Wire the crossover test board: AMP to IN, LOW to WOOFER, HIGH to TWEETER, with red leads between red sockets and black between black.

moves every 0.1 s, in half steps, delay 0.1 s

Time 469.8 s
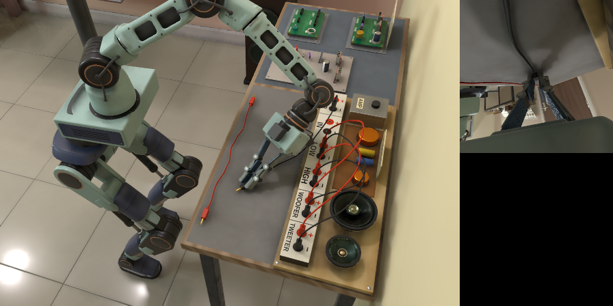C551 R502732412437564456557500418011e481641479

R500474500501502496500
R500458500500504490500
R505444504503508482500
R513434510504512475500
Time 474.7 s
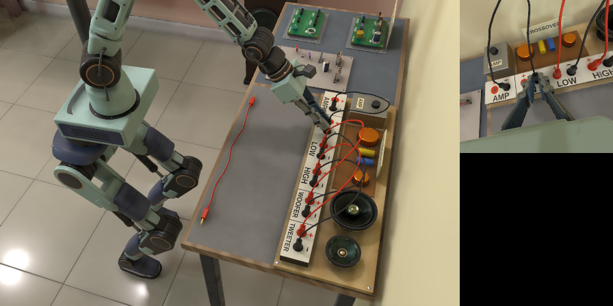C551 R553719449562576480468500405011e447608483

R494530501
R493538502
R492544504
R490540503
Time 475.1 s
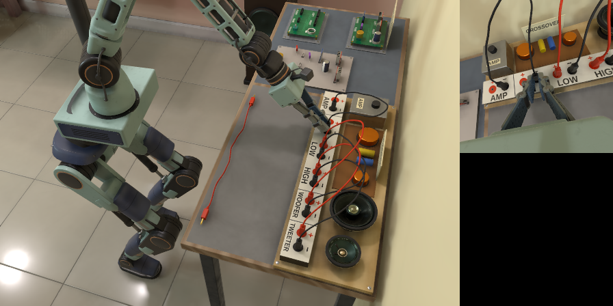C551 R552721449564574479468500405011e448609482

hold
R494526501
R499514502
R500504500
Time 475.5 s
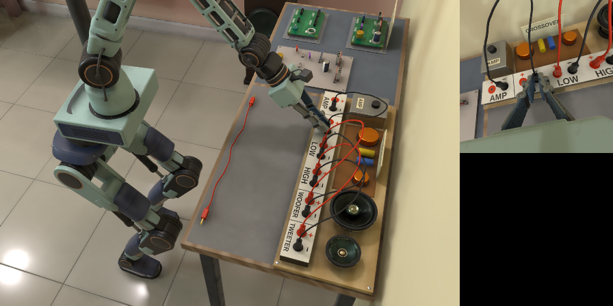C551 R553722449564574479468501405011e448609481

R500498500
hold
hold
hold
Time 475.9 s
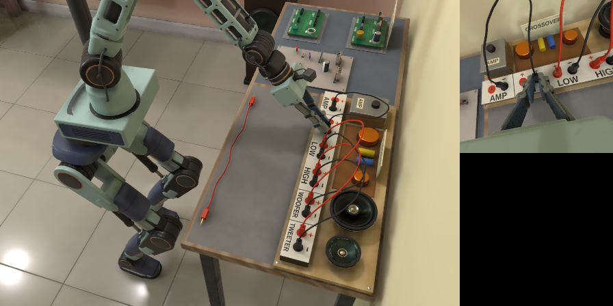C551 R553722449561576480468500405011e448609482

R500498500500500500510
R500498500500500500509
hold
hold
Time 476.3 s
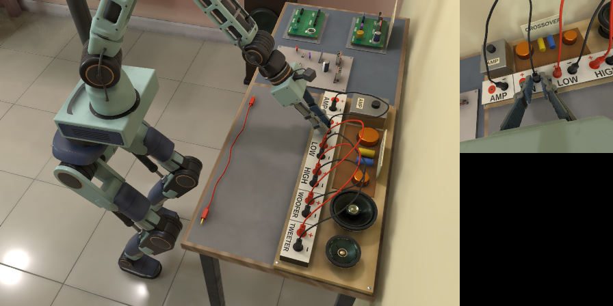C551 R553721449561576480468500405021e448609482

R497498500
R494496501
R490492503
R484486505
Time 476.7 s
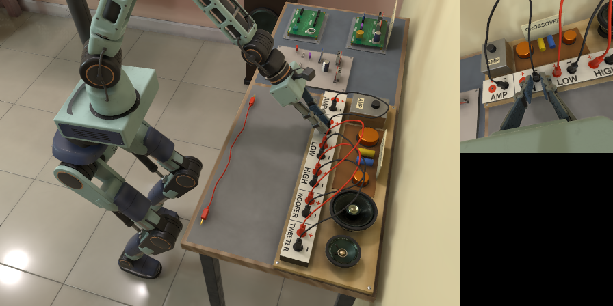C551 R552721449561576480468500405021e447609482

R477480508502502501500
R472476511508506503500
R470474510514512508500
R470472510522518511500
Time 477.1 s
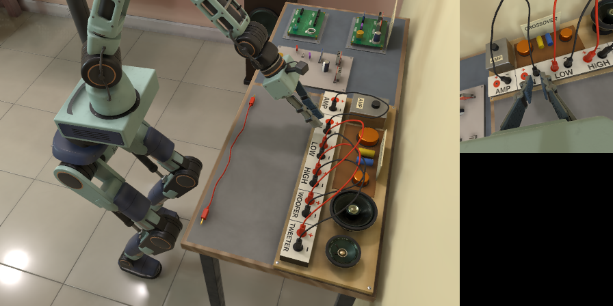C551 R547716451559578481465503406021e442606484

R472472514525520514500
R474474515525520514500
R474476518528522513500
R471476518528522513500
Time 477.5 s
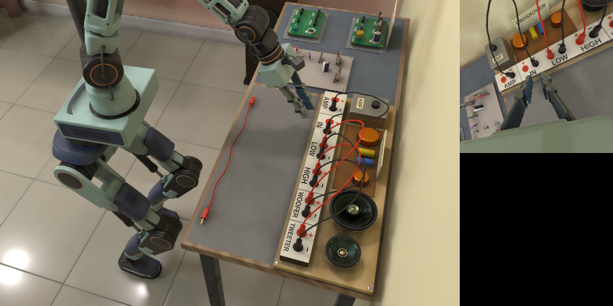C551 R540710454549586488451516415021e436604486

R473478520528520513500
R473478520528520513500
R474478518526520515500
R473482520525520514500
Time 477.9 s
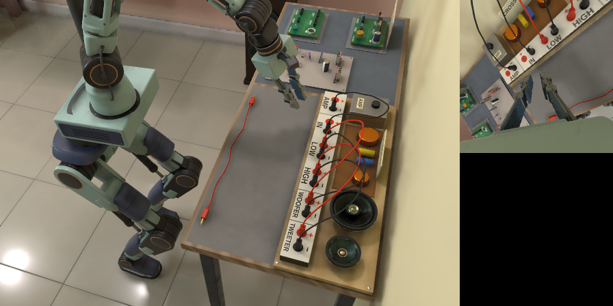C551 R534705459539592500436527428021e432602484

R472486521528522513500
R470488520528522513500
R469492522528520513500
R466498522528520513500e499500502
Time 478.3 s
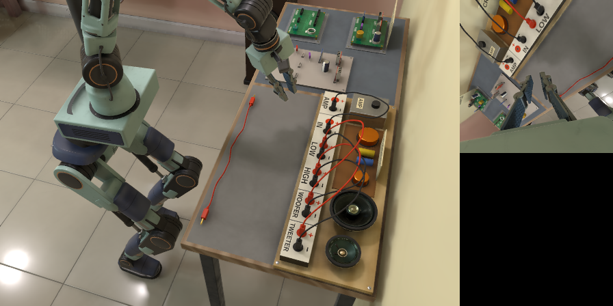C551 R528702463530594513422533446021e431602483

R464502521528520513500
R465508524528522513500
R466512519525522514500
R466516519526520515500
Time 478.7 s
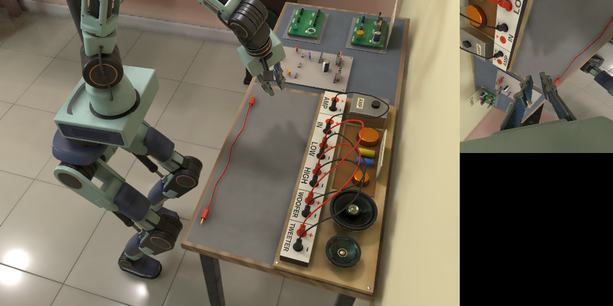C551 R520702468525593528412534467021e430602483

R466520519528520513500
R466522519528520513500
R466524519528520513500
R468526519526520515500
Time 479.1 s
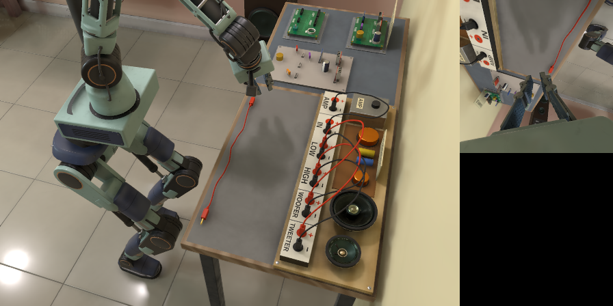C551 R512707472521588544405529487021e432602481

R470528520526520515500
R472530521526520512500
R476534522526522512500
R482536521528522513500
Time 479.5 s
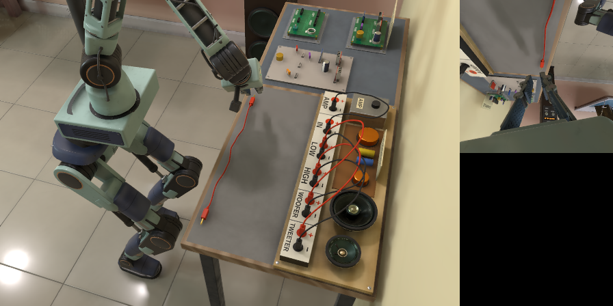C551 R506713477521579557402520508021e436604479

R489540522526520515500
R497542520525520514500
R502540517524518511500
R503532512518516509500
